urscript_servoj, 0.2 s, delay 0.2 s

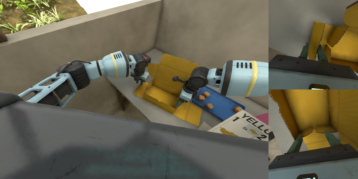R joints 115 42 -124 109 87 -62 -2, 437 -225 87, 0 -1 -100, 92 -38 1, 77. L joints 87 13 -84 72 68 -80 38, 546 40 68, 10 -4 -99, -38 -93 0, 28. Torso joints 479. Base. Camera 131 12 588, 56 9 -83, 16 -99 0
servoj([2.0157, 0.7304, -2.1672, 1.8950, 1.5211, -1.0743, -0.0367]) # right
rq_move(76) # right
servoj([1.5112, 0.2249, -1.4696, 1.2647, 1.1801, -1.4025, 0.6546]) # left
rq_move(191) # left
set_torso([0.479])
set_base([0.000, 0.000, 0.0000])

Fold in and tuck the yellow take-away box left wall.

servoj([2.0003, 0.7264, -2.1711, 1.8767, 1.5229, -1.0653, -0.0486]) # right
rq_move(75) # right
servoj([1.4915, 0.2341, -1.4711, 1.2312, 1.1712, -1.3757, 0.6174]) # left
